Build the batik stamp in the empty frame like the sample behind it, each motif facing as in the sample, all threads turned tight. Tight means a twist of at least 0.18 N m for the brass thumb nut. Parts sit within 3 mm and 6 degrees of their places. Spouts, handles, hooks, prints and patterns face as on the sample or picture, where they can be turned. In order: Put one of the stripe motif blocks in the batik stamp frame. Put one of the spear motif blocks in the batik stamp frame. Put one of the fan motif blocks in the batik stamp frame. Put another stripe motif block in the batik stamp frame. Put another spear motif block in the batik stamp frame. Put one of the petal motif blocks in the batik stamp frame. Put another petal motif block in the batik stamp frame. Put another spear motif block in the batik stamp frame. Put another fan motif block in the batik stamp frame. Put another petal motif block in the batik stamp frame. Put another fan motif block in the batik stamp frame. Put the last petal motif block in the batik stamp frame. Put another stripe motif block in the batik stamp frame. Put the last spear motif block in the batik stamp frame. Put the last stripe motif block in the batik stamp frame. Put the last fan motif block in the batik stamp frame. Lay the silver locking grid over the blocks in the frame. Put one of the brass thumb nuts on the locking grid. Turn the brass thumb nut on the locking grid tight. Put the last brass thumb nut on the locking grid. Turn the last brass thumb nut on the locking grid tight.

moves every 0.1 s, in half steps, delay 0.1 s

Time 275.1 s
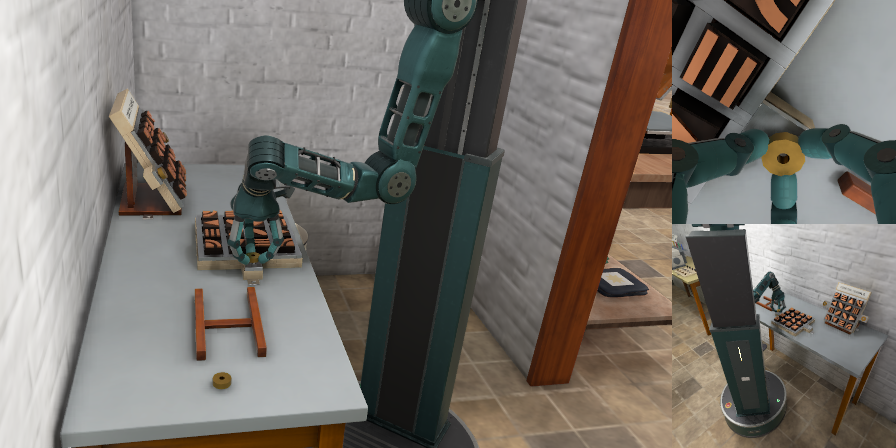C524 R468647533500600499527500404023t500480651i517510651m483510652e532602543

R500502500i492492496m507492496
Ri492492496m507492496
Rt500504498i496496498m503496498
R500500500t500501500i499500500m501500500
R500498500500502500500t500499500i501500500m499500500
R500496500t500498500i501501500m499501500
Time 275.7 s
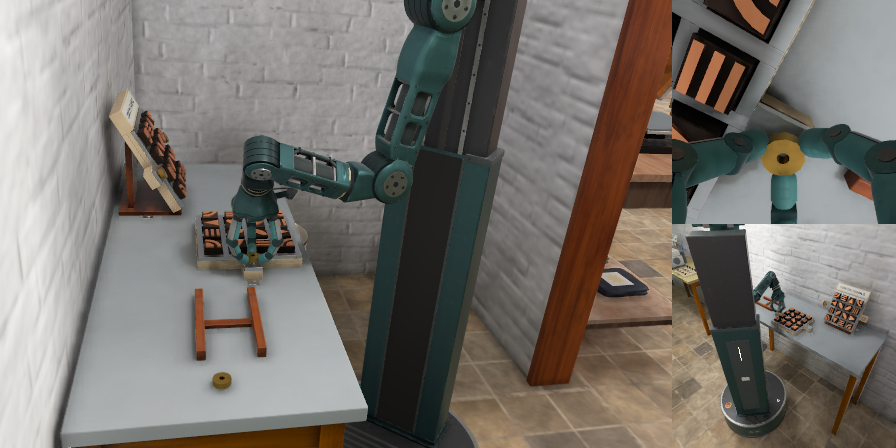C524 R468646533500600500522500403025t500479652i518510652m482510652e531601543

R500496500500488500500t500498500i502501500m498501500
R500498500500464500500t500498500i502501500m498501500
R500500500500446500500t500492500i507504500m492505500
R500500500500438500500i507504500m492505500
R506500494500452500500t500494501i506504501
